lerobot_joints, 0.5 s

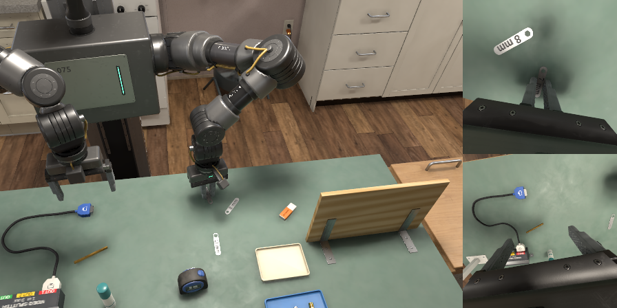R joints 142 -2 -131 108 -35 38 -161, 455 -37 205, 0 0 -100, 0 100 0, 110. L joints -64 145 42 134 -52 -5 3, 386 275 12, 0 0 -100, 8 -100 0, 15. Torso joints 637. Base. Camera 1076 134 917, -66 20 -72, 26 96 3
{"right_j1.pos": 141.6, "right_j2.pos": -1.8, "right_j3.pos": -131.2, "right_j4.pos": 107.8, "right_j5.pos": -34.9, "right_j6.pos": 38.0, "right_j7.pos": -160.8, "right_grip.pos": 100, "left_j1.pos": -64.4, "left_j2.pos": 145.2, "left_j3.pos": 42.4, "left_j4.pos": 133.9, "left_j5.pos": -52.4, "left_j6.pos": -5.2, "left_j7.pos": 3.0, "left_grip.pos": 14, "t1.pos": 636.7, "forward.pos": 0.0, "left.pos": 0.0, "turn_left.pos": 0.0}

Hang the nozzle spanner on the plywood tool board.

{"right_j1.pos": 141.7, "right_j2.pos": -1.7, "right_j3.pos": -131.1, "right_j4.pos": 107.9, "right_j5.pos": -34.9, "right_j6.pos": 37.9, "right_j7.pos": -160.7, "right_grip.pos": 100, "left_j1.pos": -59.7, "left_j2.pos": 144.8, "left_j3.pos": 43.1, "left_j4.pos": 135.7, "left_j5.pos": -53.1, "left_j6.pos": -1.2, "left_j7.pos": 4.4, "left_grip.pos": 0, "t1.pos": 636.6, "forward.pos": 0.0, "left.pos": 0.0, "turn_left.pos": 0.0}
